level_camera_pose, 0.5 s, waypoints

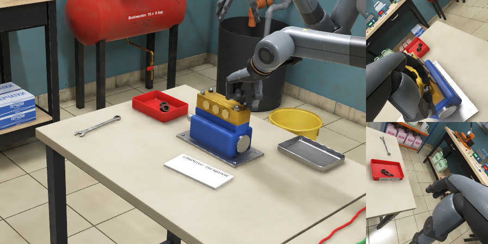R 208 524 1914, 0 100 0, -100 0 3, 96, tips 17 -13 122, 29 106 123, 6 107 125, -18 107 121. L 197 649 1482, 2 100 0, 59 -1 -81, 8, tips 18 -29 107, 25 -62 109, 6 -44 71, -13 -41 63. Base. Camera 787, 2 43 90, 100 -5 0
R552631728500600500400500503096t500500500i500500500m500500500r500500500 L549662621502600500559499419008t500500500i500500500m500500500r500500500 B500500500

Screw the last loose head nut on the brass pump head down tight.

R552631729 L549662620501600500600499505000t500495500i499506500m500500504r500501503 B500500499
